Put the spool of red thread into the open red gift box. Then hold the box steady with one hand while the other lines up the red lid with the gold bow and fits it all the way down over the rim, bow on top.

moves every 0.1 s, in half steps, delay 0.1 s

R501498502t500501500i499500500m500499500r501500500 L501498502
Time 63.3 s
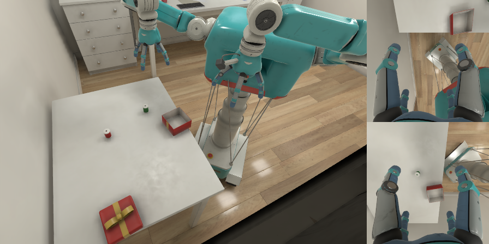C550 R467604422500600500593500464126t500427623i572500623m500572623r428500623e443571487 L541591362500600500407500536126t500573623i573500623m500427623r427500623e612551358

R490498491t500509500i491500500m500491500r509500500e492514486
R474498472t500512500i488500500m500488500r512500500
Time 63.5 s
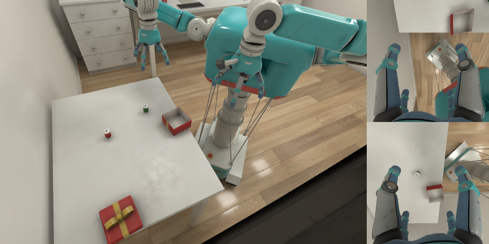C550 R467604422500600500593500464126t500428623i571500623m500571623r429500623e443571487 L541591362500600500407500536126t500573623i573500623m500427623r427500623e612551358

R454498450t500511500i489500500m500489500r511500500e480536445
R436500433t500508499i490500499m500490499r510500499e483528438
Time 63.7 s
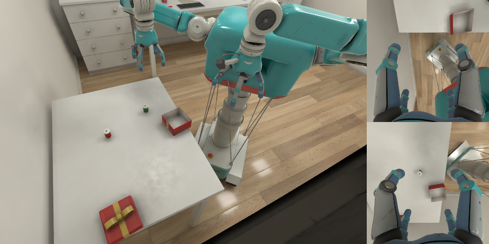C550 R463604418500600500593500464112t500437624i562500624m500562624r438500624e442574484 L541591362500600500407500536126t500573623i573500623m500427623r427500623e612550358

R426500424t500506500i490500500m500490500r510500500e488518434
R424500423t500505500i489500500m500489500r511500500e494506431
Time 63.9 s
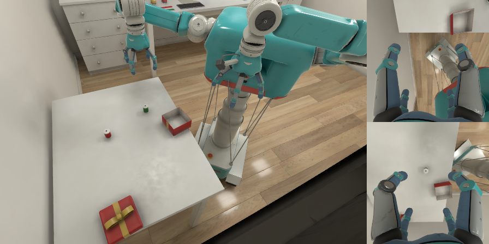C550 R456604410501600500593499464101t500442623i557500623m500557623r443500623e440577477 L541591362500600500407500536126t500573623i573500623m500427623r427500623e612551358

R423500421501500502500t500505500i488500500m500488500r512500500e498500432
R420498420t500507500i489500500m500489500r511500500e503492428
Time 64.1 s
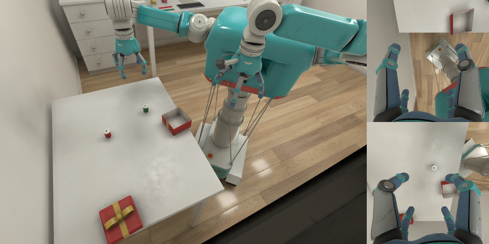C550 R447604401501600500593499464092t500445623i551500623m500550623r450500623e439578470 L541591362500600500407500536126t500573623i573500623m500427623r427500623e612551358

R421498422t500508500i489500500m500489500r511500500e507488428
R421498422t500508500i489500500m500489500r511500500e513482426 L501496502
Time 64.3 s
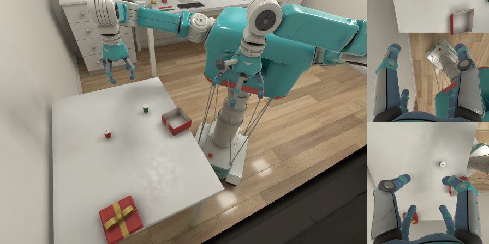C550 R439604393501600501593500464081t500449623i544500623m500544623r456500623e439578461 L541591362500600500407500536126t500573623i573500623m500427623r427500623e612551358

R421500422499498503500t500508500i495500500m500495500r505500500e520474416
R421498422t500509500i495500500m500495500r505500500e528480404
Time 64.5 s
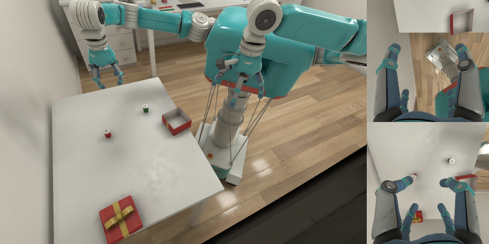C550 R430604384501600500593499464070t500454623i538500623m500538623r462500623e441576453 L541591362500600500407500536126t500573623i573500623m500427623r427500623e612551358

R432498435t500501499i497500499m500497499r503500499
R453500452t500511498i481500495m500481495r519500495
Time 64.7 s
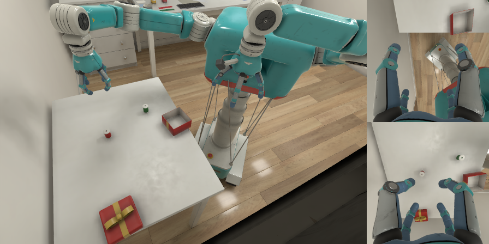C550 R422604376500600501593500465063t500460623i536500623m500536623r464500623e444573443 L541591362500600500407500536126t500573623i573500623m500427623r427500623e612551358

R472498474t500504500i499500500m500499500r501500500
R488498492t500504501
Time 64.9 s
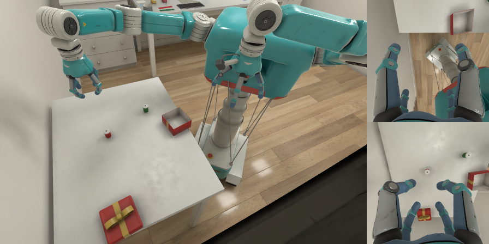C550 R418604372500600500594500465051t500463622i528500621m500528621r472500621e447573435 L541591362500600500407500536126t500573623i573500623m500427623r427500623e612551358

Rt500501501
hold
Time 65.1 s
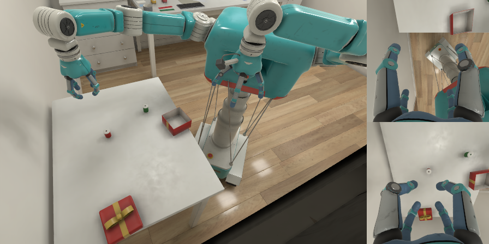C550 R417604371500600500593500465054t500465623i532500623m500532623r468500623e448573432 L541591362500600500407500536126t500573623i573500623m500427623r427500623e612551358

hold
hold
R501496502
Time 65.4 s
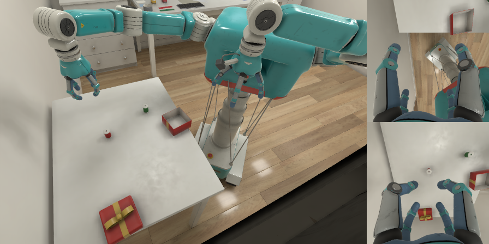C550 R417605371500600500593500465055t500466623i534500623m500534623r466500623e448573432 L541591362500600500407500536126t500573623i573500623m500427623r427500623e612551358

R502494504
hold
hold
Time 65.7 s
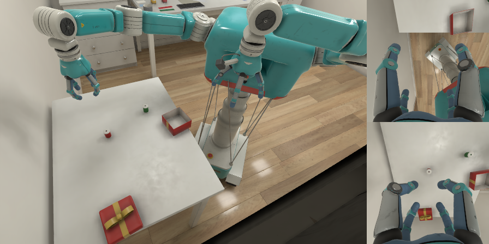C550 R417604371500600500594500465055t500466623i534500623m500534623r466500623e448573433 L541591362500600500407500536126t500573623i573500623m500427623r427500623e612551358

R501496502
hold
R501498502 L501498502
R501504502 L501504502
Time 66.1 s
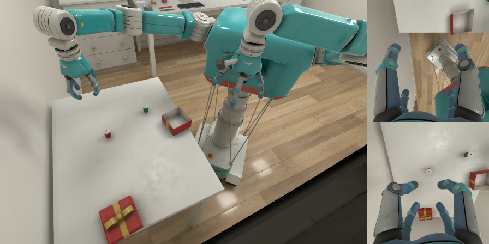C550 R417604371500600500593500465055t500466623i534500623m500534623r466500623e448573433 L541591362500600500407500536126t500573623i573500623m500427623r427500623e612551358

R501516502e497520499 L501516502e499526492
R500530500e497534497 L500530500e498544490
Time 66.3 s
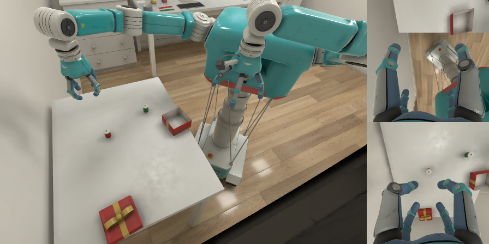C550 R417605371500600500594500465055t500466623i534500623m500534623r466500623e448573433 L541592362500600500407500536126t500573623i573500623m500427623r427500623e612551358

R500542500502500499500e495546498 L500542500e495554489
R500548500e492550501 L500548500e497554486
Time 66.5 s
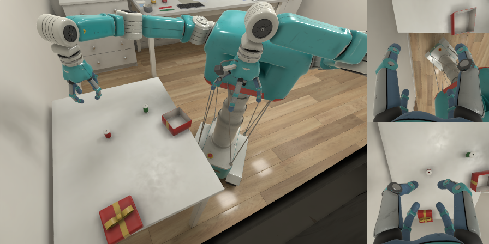C550 R417610371500600500593500465055t500466623i534500623m500534623r466500623e448577433 L540596362500600500407500535126t500573623i573500623m500427623r427500623e612556357

R501546502e491546504 L501546502e498550486
R501538502e493540505 L501538502e498544490
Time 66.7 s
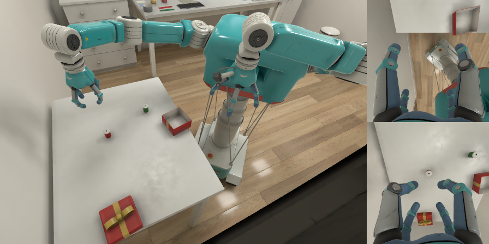C550 R417615371500600501594500465055t500466623i534500623m500534623r466500623e447582433 L540602362500600500407500536126t500573623i573500623m500427623r427500623e612562356

R501538502e493542503 L501538502e498546490
R501538502e493544503 L503538501502500499500e498546490
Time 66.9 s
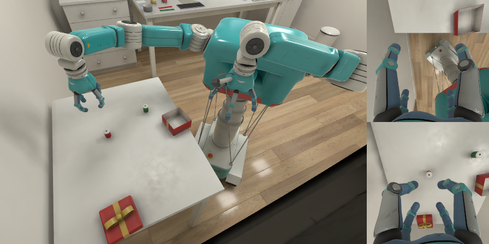C550 R417620371500600501594500465055t500466623i534500623m500534623r466500623e446587433 L540606362500600500407500536126t500573623i573500623m500427623r427500623e611566354

R501538502e492544501 L500538500e498544490
R503532501e494540500 L501532502e497540493
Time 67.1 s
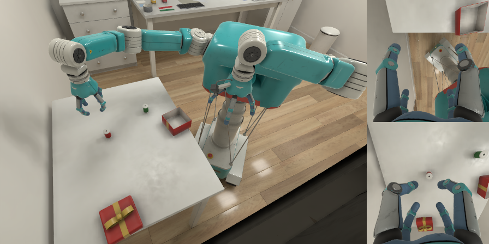C550 R417624371500600501594500465055t500466623i534500623m500534623r466500623e445591433 L540611362500600501407500535126t500573623i573500623m500427623r427500623e611572353

R501536502e494544500 L501536502e496546491
R501540502e492548501 L501540502e497550488
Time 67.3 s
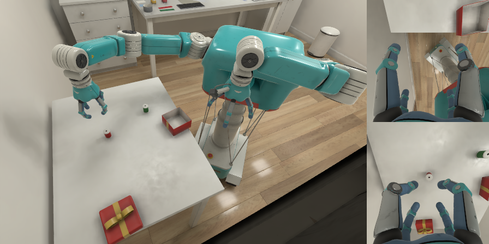C550 R417628371500600501593500465055t500466623i534500623m500534623r466500623e445596434 L540615362500600501406500535126t500573623i573500623m500427623r427500623e611576352

R501540502e492546501 L501540502e497550488
R501540502e492546501 L501540502e497548488
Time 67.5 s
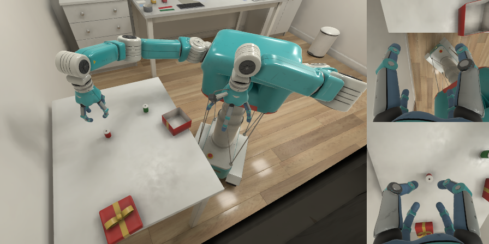C550 R417634371500600501594500465055t500466623i534500623m500534623r466500623e444601434 L540620362500600501407500536126t500573623i573500623m500427623r427500623e611581351

R501538502e492546501 L501538502e495548489
R501540502e492548501 L501540502e495550487
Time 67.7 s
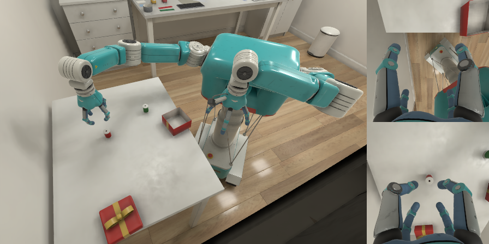C550 R417638371500600501593500465055t500466623i534500623m500534623r466500623e443606434 L540624362500600501407500536126t500573623i573500623m500427623r427500623e610587350

R501534502e492546501 L501536502e497548488
R501534502e492546501 L502536504e495548489
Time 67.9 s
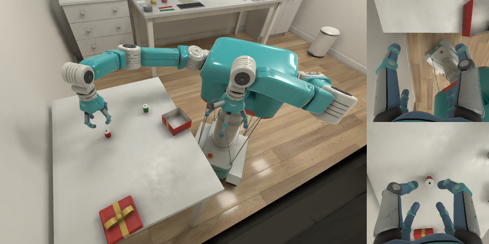C550 R417643371500600501594500465055t500466623i534500623m500534623r466500623e442611434 L540629362500600501407500536126t500573623i573500623m500427623r427500623e610592349

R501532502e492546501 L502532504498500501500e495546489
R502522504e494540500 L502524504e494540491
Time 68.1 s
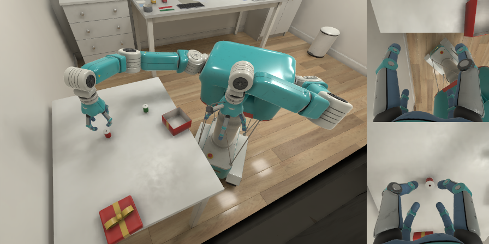C550 R417647371500600501594500465055t500466623i534500623m500534623r466500623e441616434 L540633362500600501407500536126t500573623i573500623m500427623r427500623e609597347

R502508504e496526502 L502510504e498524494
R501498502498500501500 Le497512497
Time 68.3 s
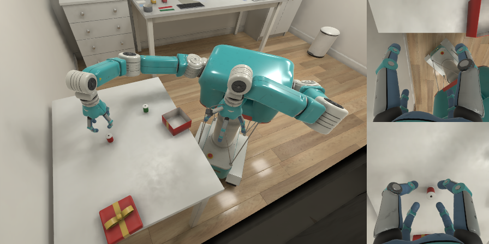C550 R417649371500600501594500465055t500466623i534500623m500534623r466500623e440620434 L541636362500600500407500536126t500573623i573500623m500427623r427500623e609601346

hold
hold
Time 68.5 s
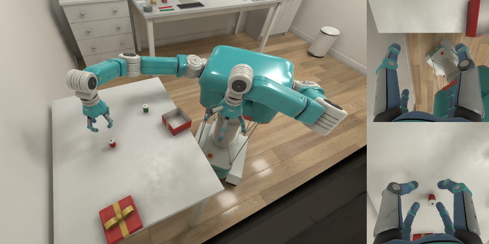C550 R417648371500600500594500465055t500466623i534500623m500534623r466500623e440621434 L541635362500600500407500536126t500573623i573500623m500427623r427500623e609602346

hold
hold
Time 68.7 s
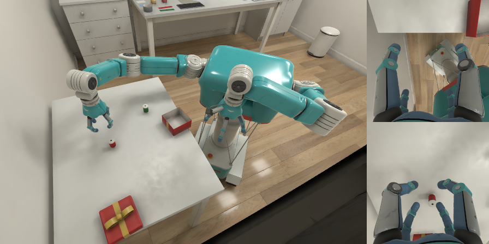C550 R417649371500600500594500465055t500466623i534500623m500534623r466500623e440622435 L541635362500600500407500536126t500573623i573500623m500427623r427500623e609603346

R513502488t500505500i495500500m500495500r505500500
R525506471e509494479 Le500500500
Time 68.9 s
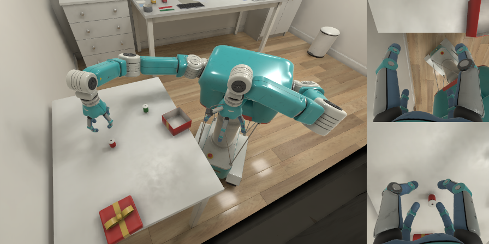C550 R417649371500600500593500464055t500466623i534500623m500534623r466500623e440622434 L541635362500600500407500536126t500573623i573500623m500427623r427500623e609603346

R537510453t500505500i495500500m500495500r505500500e513492462
R541512447500502500500t500508498i488500497m500488497r512500497
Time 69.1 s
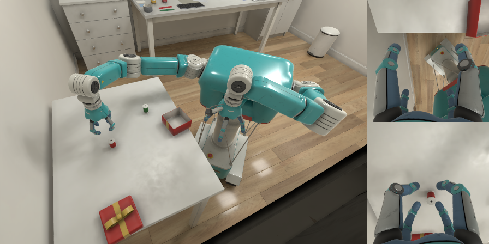C550 R420650367500600500594500465047t500470623i530500623m500530623r470500623e441621432 L541636362500600500407500536126t500573623i573500623m500427623r427500623e609603346

R534524456t500501500i499500500m500499500r501500500
R523536471i501500500m500501500r499500500
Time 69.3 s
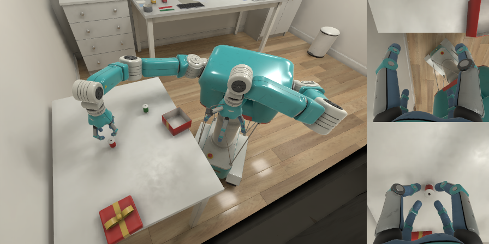C550 R425652361500600500593500464038t500474622i525500622m500525622r475500622e443621428 L541635362500600500407500536126t500573623i573500623m500427623r427500623e609602346

R511542489
R504544498
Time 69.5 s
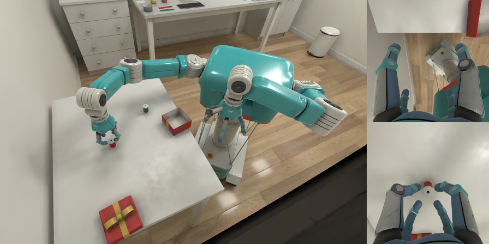C550 R427656358500600501593500464041t500472623i527500623m500527623r473500623e443623425 L541636362500600500407500536126t500573623i573500623m500427623r427500623e609602346

R501542502
R501536502
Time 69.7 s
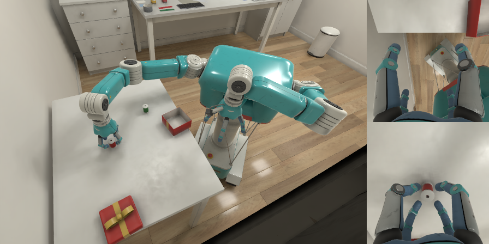C550 R427661358500600500593500464043t500472623i528500623m500528623r472500623e443625426 L541636362500600500407500536126t500573623i573500623m500427623r427500623e609602346

R501518502
hold
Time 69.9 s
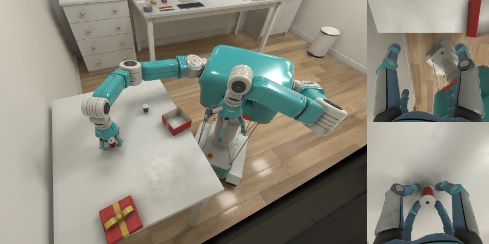C550 R427665358500600500593500464043t500472623i528500623m500528623r472500623e442627427 L541636362500600500407500536126t500573623i573500623m500427623r427500623e609602346

hold
Rt500504500i497500500m500497500r503500500
Rt500505500i496500500m500496500r504500500
Rt500505500m500496500r504500500
